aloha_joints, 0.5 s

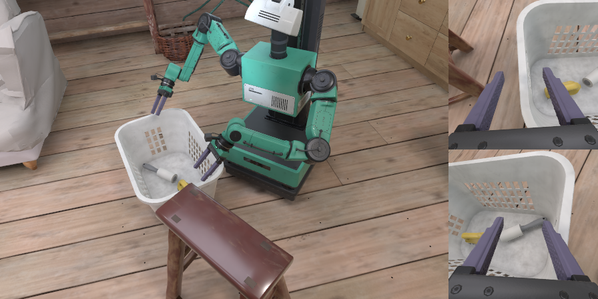R joints 53 133 -117 110 36 30 -113, 251 -563 317, 78 -1 -63, -30 -88 -36, 60. L joints 51 19 -60 102 -148 71 40, 480 -107 340, 57 -40 -71, -49 -87 10, 60. Torso joints 167. Camera 1066 459 1217, -58 -44 -69, -55 83 -7
[0.889, 0.334, -1.051, 1.788, -2.583, 1.238, 0.698, 0.74, 0.931, 2.319, -2.036, 1.913, 0.632, 0.530, -1.966, 0.75, 0.167]

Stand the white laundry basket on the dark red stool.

[0.889, 0.333, -1.051, 1.786, -2.583, 1.238, 0.697, 0.74, 1.042, 2.554, -2.044, 2.061, 0.619, 0.227, -2.090, 0.75, 0.167]
